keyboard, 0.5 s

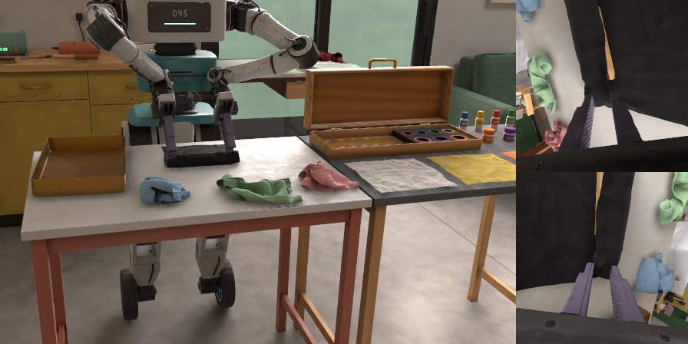R -247 581 1739, 21 71 -68, 18 -71 -68, 26. L -69 580 1791, 20 71 -68, -18 71 68, 26. Base. Camera 618, 1 35 94, 100 -3 0

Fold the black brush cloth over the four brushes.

R> a1 r2 w4 i1 L> a2 r2 w4 i1 j1
